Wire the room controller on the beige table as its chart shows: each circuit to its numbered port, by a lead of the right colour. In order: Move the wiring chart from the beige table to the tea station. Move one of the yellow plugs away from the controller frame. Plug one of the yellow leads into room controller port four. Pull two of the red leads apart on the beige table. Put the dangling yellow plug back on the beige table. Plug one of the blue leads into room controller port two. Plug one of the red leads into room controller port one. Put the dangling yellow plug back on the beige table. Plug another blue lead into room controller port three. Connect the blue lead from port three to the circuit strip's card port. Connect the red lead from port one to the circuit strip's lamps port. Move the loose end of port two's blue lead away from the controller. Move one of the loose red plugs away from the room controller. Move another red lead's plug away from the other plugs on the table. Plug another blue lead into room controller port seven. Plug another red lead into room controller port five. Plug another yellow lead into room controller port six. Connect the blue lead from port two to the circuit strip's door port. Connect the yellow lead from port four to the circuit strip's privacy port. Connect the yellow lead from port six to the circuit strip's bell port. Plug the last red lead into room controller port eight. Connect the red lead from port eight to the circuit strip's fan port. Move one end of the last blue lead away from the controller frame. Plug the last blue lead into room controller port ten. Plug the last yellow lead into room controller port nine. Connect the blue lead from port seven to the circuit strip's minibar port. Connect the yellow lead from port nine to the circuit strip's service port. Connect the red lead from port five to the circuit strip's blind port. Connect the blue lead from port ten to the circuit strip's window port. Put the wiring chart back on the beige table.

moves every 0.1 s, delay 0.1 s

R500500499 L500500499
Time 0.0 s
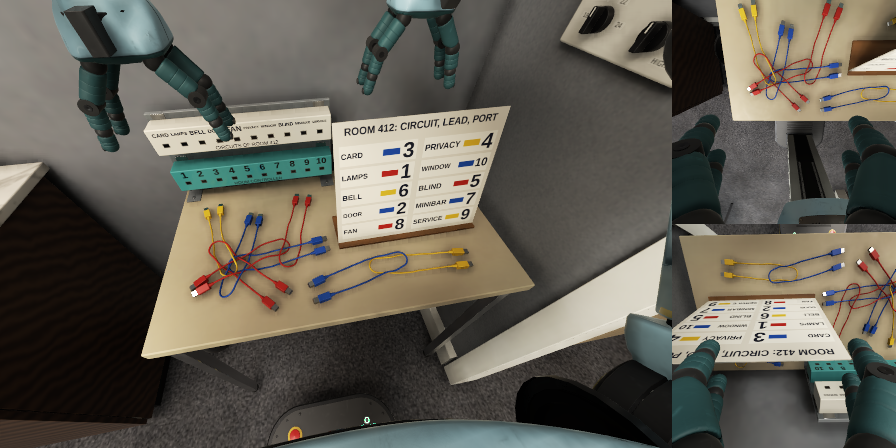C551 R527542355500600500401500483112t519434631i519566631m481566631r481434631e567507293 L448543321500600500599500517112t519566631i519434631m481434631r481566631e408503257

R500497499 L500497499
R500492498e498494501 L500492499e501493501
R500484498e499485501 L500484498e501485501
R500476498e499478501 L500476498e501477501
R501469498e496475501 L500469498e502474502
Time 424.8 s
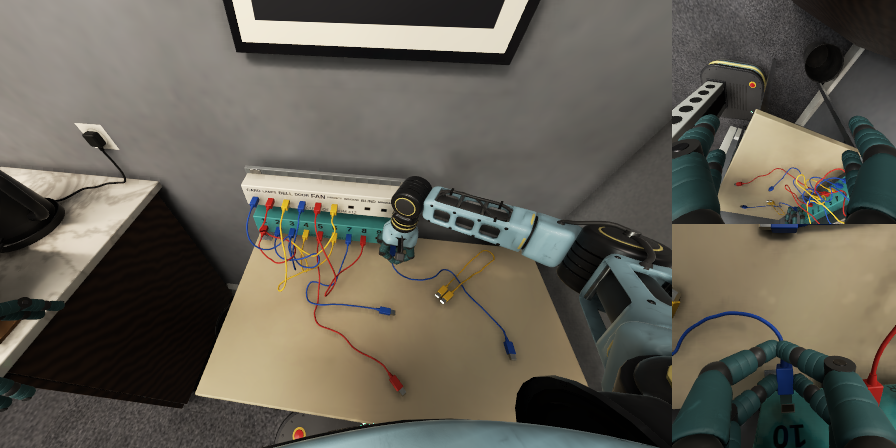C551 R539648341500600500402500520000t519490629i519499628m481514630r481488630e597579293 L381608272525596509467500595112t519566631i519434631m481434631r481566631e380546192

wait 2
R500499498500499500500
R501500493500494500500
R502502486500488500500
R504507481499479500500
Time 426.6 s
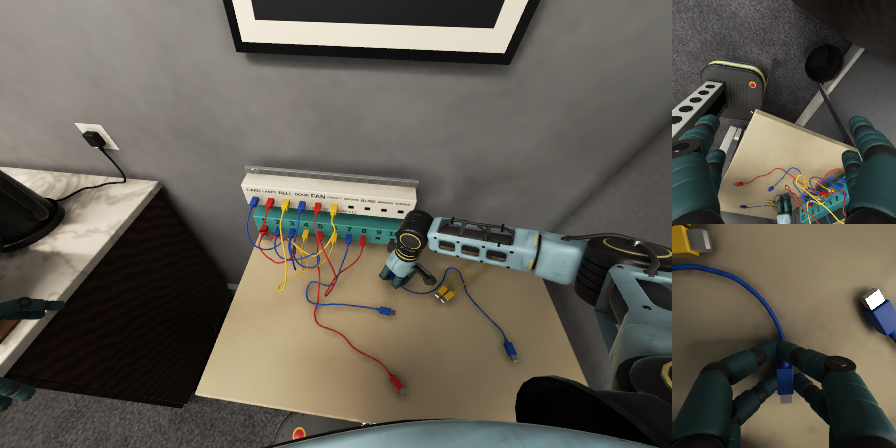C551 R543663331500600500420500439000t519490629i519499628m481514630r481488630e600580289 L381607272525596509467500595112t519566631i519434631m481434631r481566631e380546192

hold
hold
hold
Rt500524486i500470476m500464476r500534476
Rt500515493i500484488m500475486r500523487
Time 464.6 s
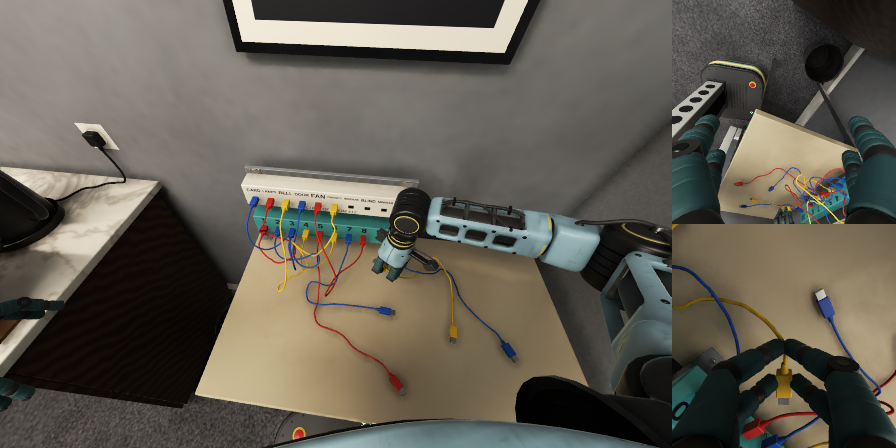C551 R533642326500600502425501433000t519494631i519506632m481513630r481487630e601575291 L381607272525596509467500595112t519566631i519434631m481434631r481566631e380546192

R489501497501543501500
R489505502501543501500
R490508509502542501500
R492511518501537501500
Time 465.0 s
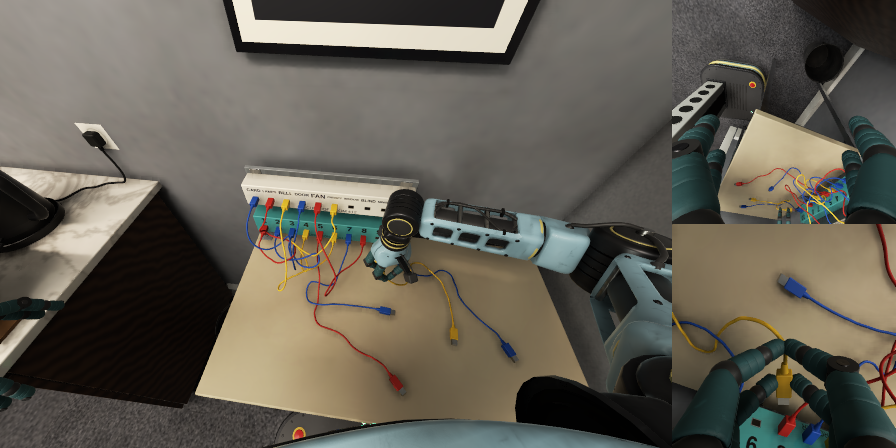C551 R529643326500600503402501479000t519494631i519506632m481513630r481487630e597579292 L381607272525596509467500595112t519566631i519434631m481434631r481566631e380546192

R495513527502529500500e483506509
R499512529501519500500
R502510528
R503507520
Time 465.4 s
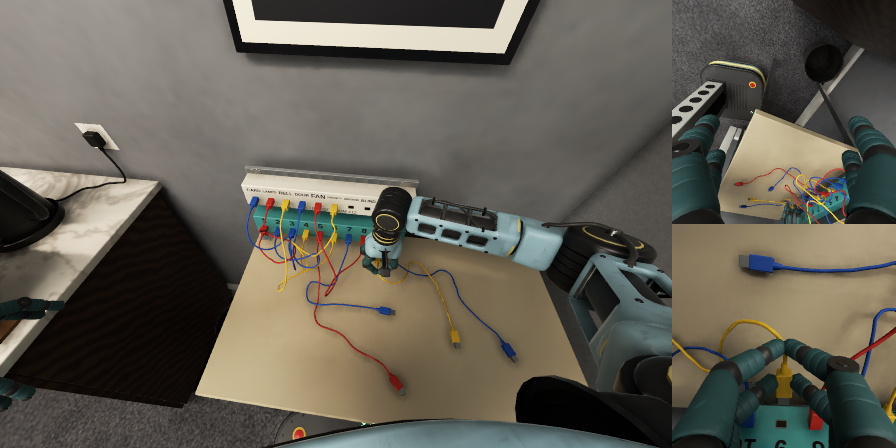C551 R528647335501600504401501512000t519494631i519506632m481513630r481487630e592581295 L381608272525596509467500595112t519566631i519434631m481434631r481566631e380546192

hold
hold
hold
R501499500
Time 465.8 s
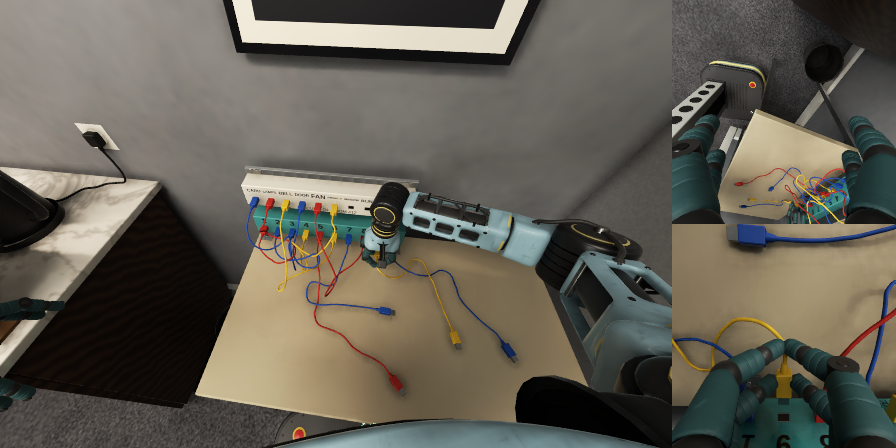C551 R528649339501600504401501513000t519495631i519506632m481513630r481487630e591581296 L381608272525596509467500595112t519566631i519434631m481434631r481566631e380546192

R502498504502499500500
R503497508503497500500
R504497510
R503498509
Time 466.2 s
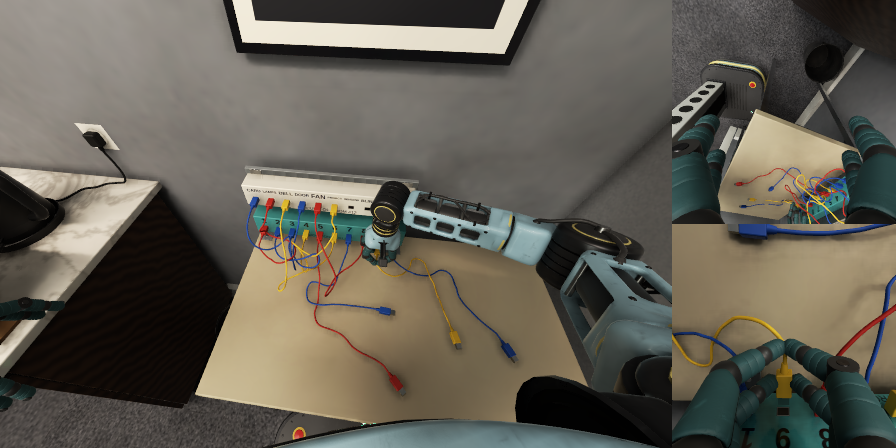C551 R528648341501600506401500510000t519495631i519506632m481513630r481487630e591581296 L381608272525596509467500595112t519566631i519434631m481434631r481566631e380546192

R502499507
R502500506
R502500505
R502500505
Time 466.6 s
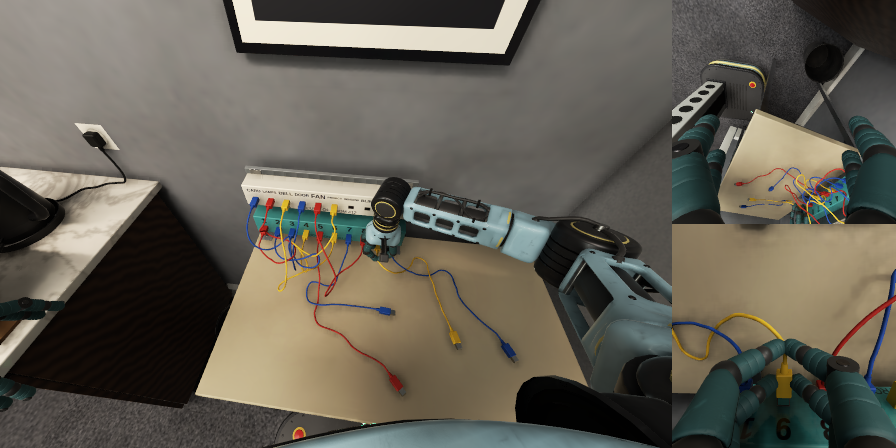C551 R529648344501600507400500510000t519495631i519506632m481513630r481487630e590581296 L381608272525596509467500595112t519566631i519434631m481434631r481566631e380546192

R501499503
hold
hold
hold
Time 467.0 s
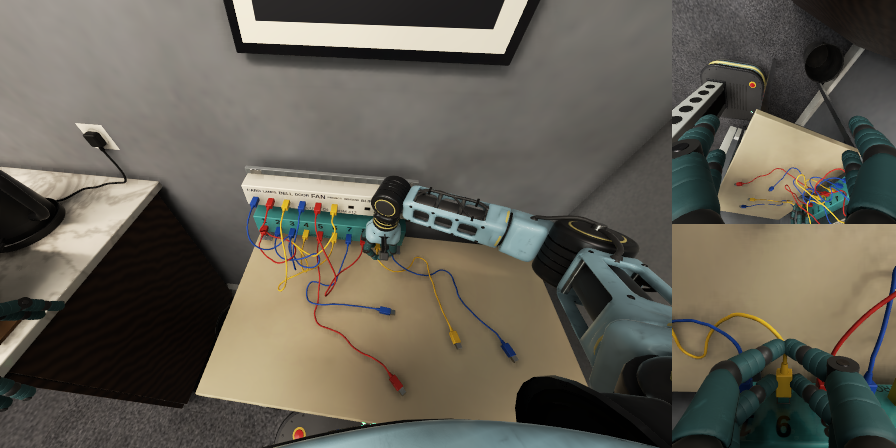C551 R529648345501600506401500510000t519495631i519506632m481513630r481487630e590581297 L381608272525596509467500595112t519566631i519434631m481434631r481566631e380546193

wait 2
R502499504
R502499507
R503499511
R503500512
R503500512
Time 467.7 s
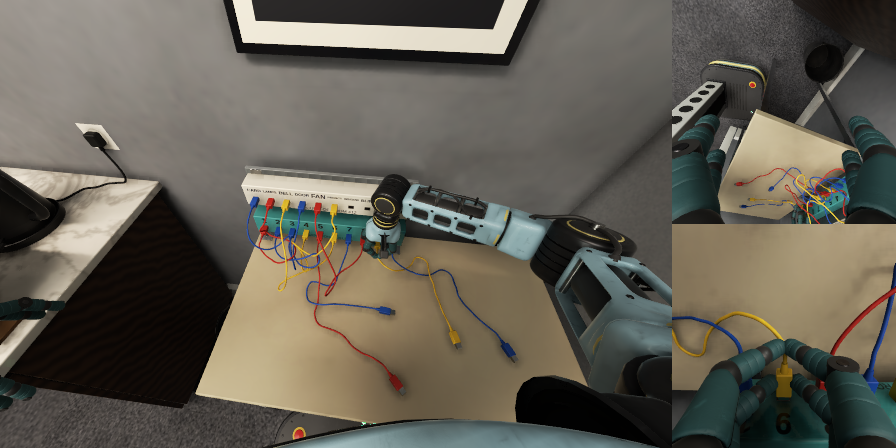C551 R529648346501600506400500510000t519495631i519506632m481513630r481487630e589581298 L381608273525596509467500595112t519566631i519434631m481434631r481566631e380546193

hold
R502500504m500464475
R501500500
R501500499
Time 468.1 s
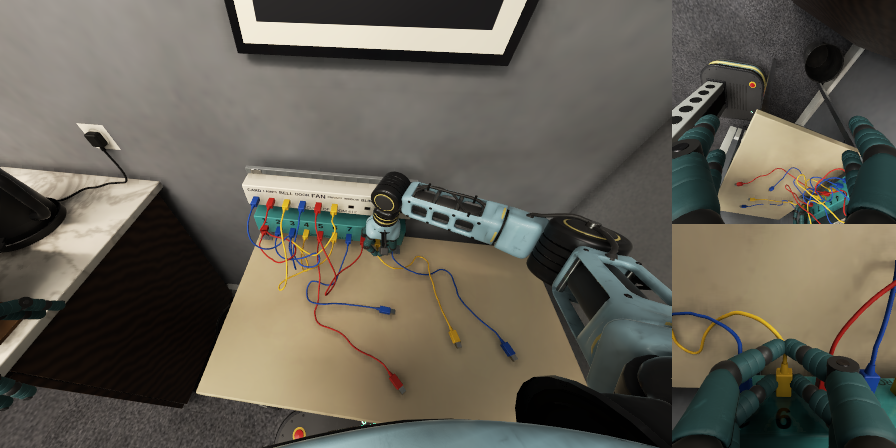C551 R529648348501600506400500510000t519495631i519506632m481513630r481487630e589581299 L381608273525596509467500595112t519566631i519434631m481434631r481566631e380546194

hold
hold
hold
R501499499
hold
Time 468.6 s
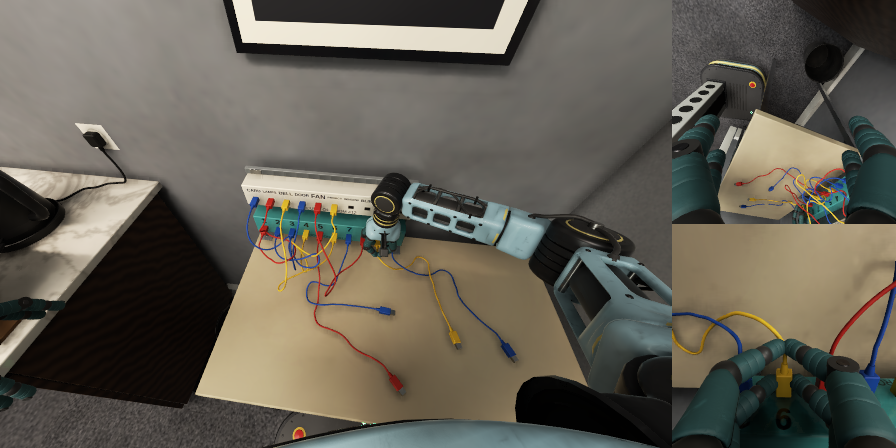C551 R529648347501600507401500510000t519495631i519506632m481513630r481487630e589581297 L381608272525596509467500595112t519566631i519434631m481434631r481566631e380546193

hold
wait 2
Rt500521487i500467476m500470482r500530482
R501500500t500503495i500489491m500488494r500512494
Rt500487499i500510498m500505500r500495500
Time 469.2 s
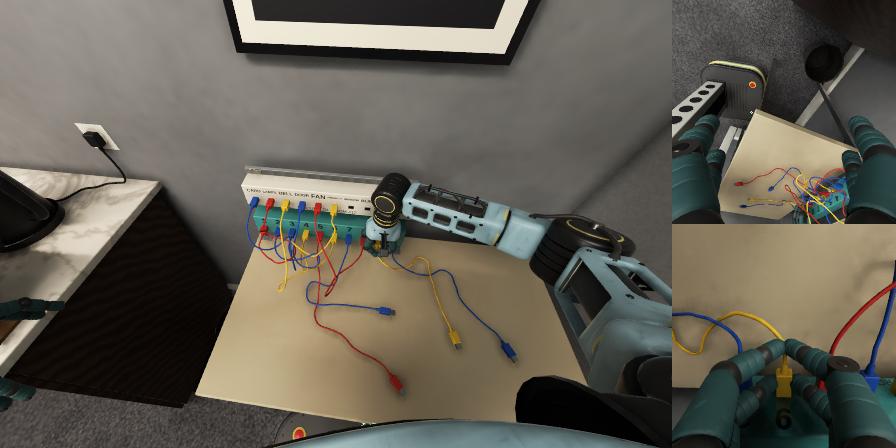C551 R529648347501600507401500510000t519493631i519507632m481513630r481487630e589580297 L381608272525596509467500595112t519566631i519434631m481434631r481566631e380546192

Rt500484500i500516499m500509501r500491501
Rt500484502i500518501m500509502r500491502
Rt500493501i500510501m500506501r500494501
Rt500499500i500503500m500502500r500498500
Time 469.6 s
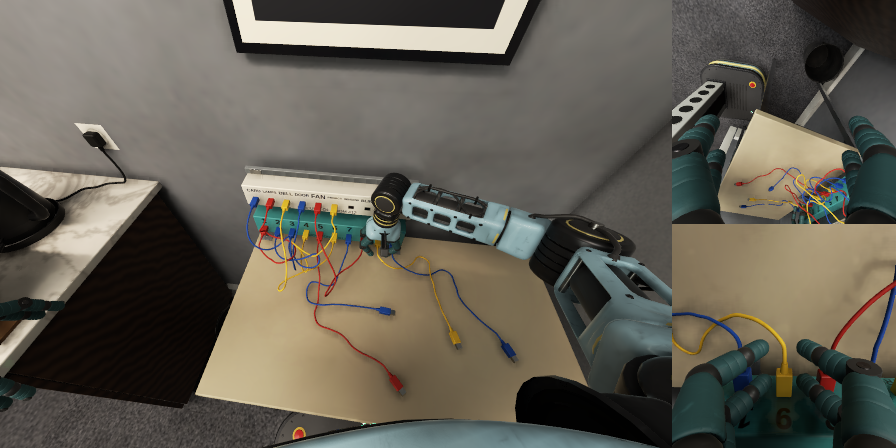C551 R529648347501600507401500510029t519477631i519522631m481521631r481478631e589580297 L381608272525596509467500595112t519566631i519434631m481434631r481566631e380546192

R501499499
R501498499t500501500i500499500
R501497499
R500495495
R500491489
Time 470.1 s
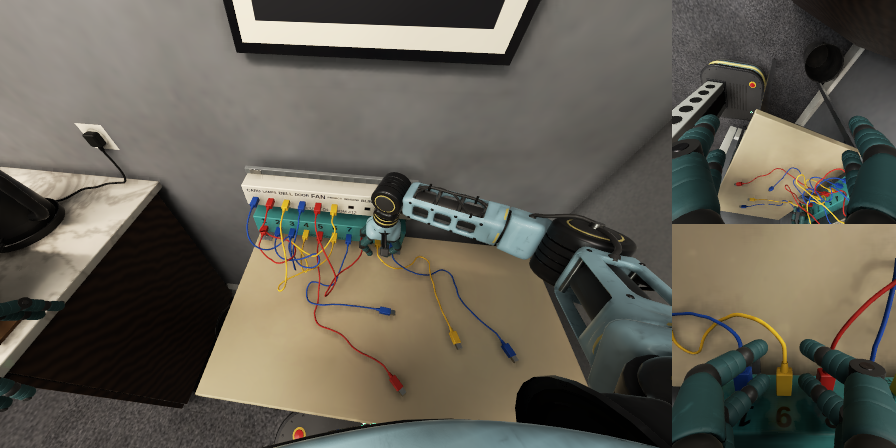C551 R529647347501600507401500510028t519478631i519522631m481522631r481478631e589580297 L381608272525596509467500595112t519566631i519434631m481434631r481566631e380546192

R498484477500501501500
R497479465500503501500
R495482459500511500500
R494490459499522500500
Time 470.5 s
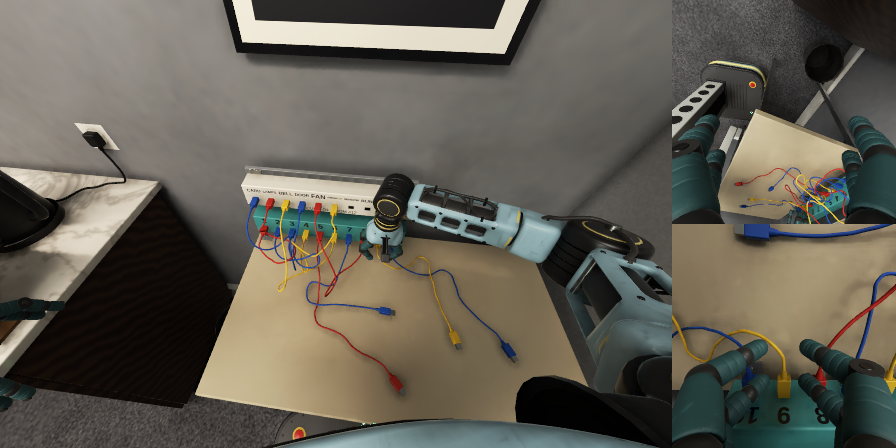C551 R528641337501600508401500514028t519478631i519522631m481522631r481478631e594579295 L381608272525596509468500595112t519566631i519434631m481434631r481566631e380546192

R494498465498532500500
R494504472497538501500
R495506477497541501500
R496507481498542501500
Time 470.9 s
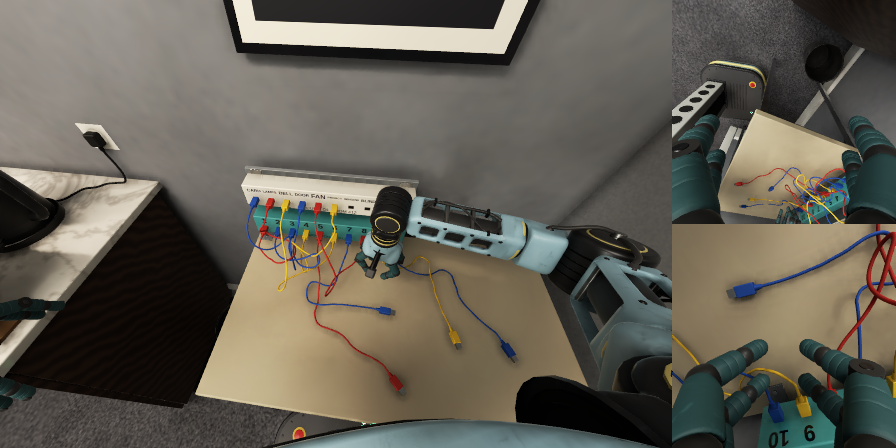C551 R526641326503600505415500553028t519478631i519522631m481522631r481478631e594582293 L381608272525596509467500595112t519566631i519434631m481434631r481566631e380546192

R497507481499542501500
R497508480499542502500e500509494
R498507480499542502500
R499507480499543502500
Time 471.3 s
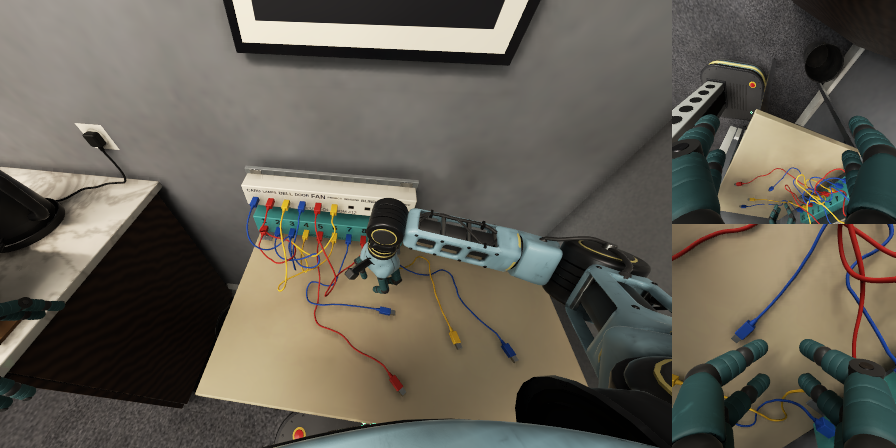C551 R524644320503600502452500588028t519478631i519522631m481522631r481478631e594586291 L381608272525596509467500595112t519566631i519434631m481434631r481566631e380546192

R500507480499543502500
R500508480499542502500
R501510482500539502500
R501514484500534502500
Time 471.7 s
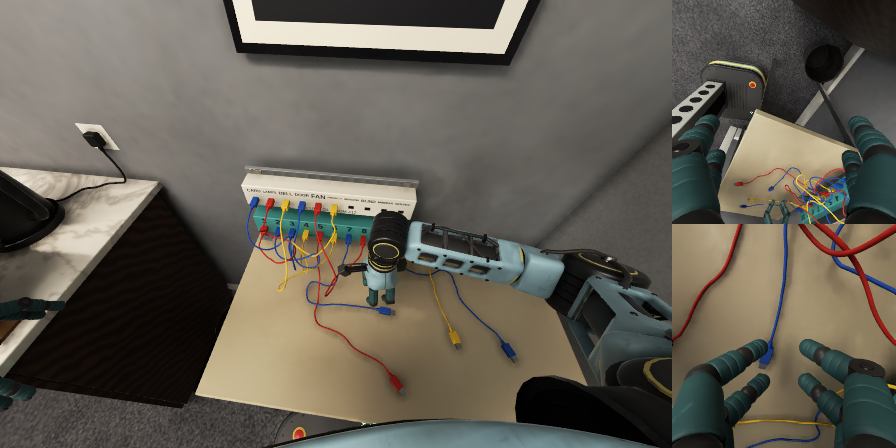C551 R524647313501600500500500600028t519478631i519522631m481522631r481478631e595590287 L381608272525596509467500595112t519566631i519434631m481434631r481566631e380546192

R502518488500524501500
R501520493500514501500
R501516497
hold
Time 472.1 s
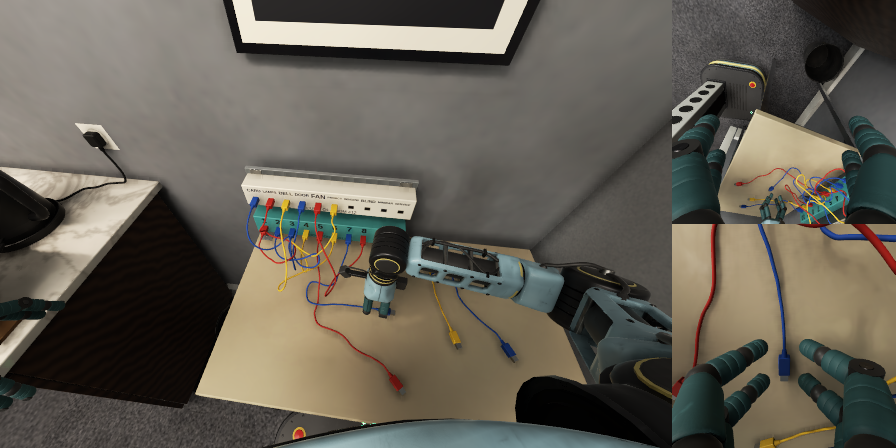C551 R524653310500600500522500597028t519478631i519522631m481522631r481478631e595593284 L381608272525596509467500595112t519566631i519434631m481434631r481566631e380546192

hold
R501500499
hold
R501500499
R503506499
R506514500500499500500
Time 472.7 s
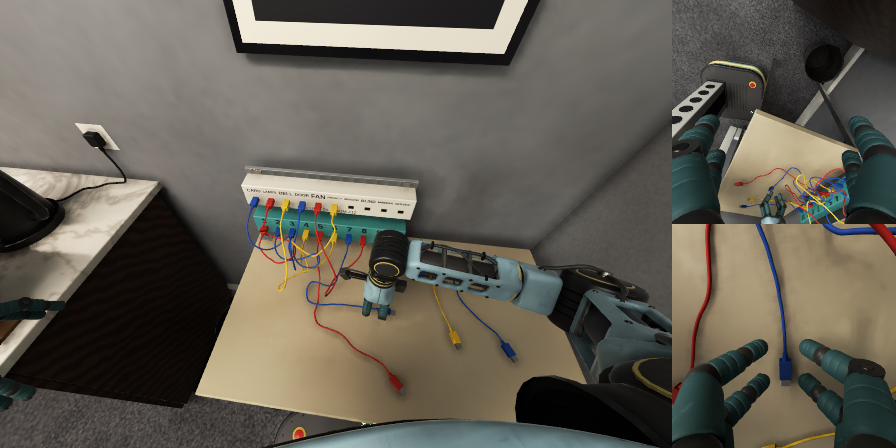C551 R524654310500600500522500598028t519478631i519522631m481522631r481478631e596593283 L381608272525596509467500595112t519566631i519434631m481434631r481566631e380546192

R507520500
R507522499500499501500
R504519499
R503515499
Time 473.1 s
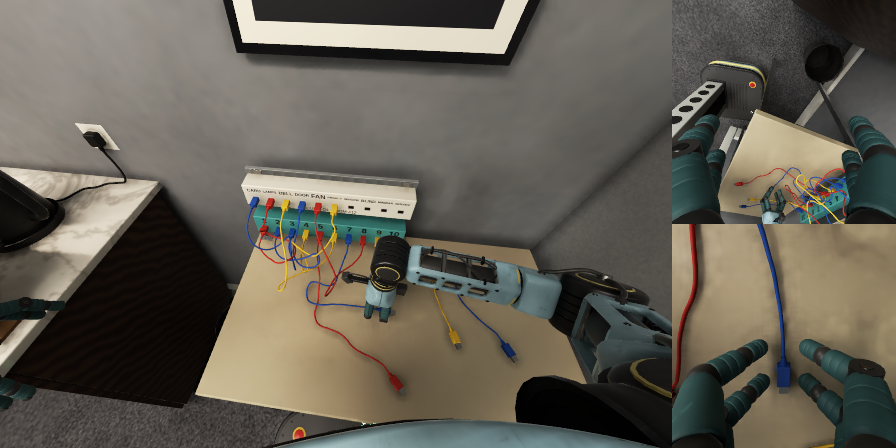C551 R526661310499600500521500598028t519478631i519522631m481522631r481478631e596594282 L381608272525596509467500595112t519566631i519434631m481434631r481566631e380546192

R501510499e499500501
hold
hold
hold
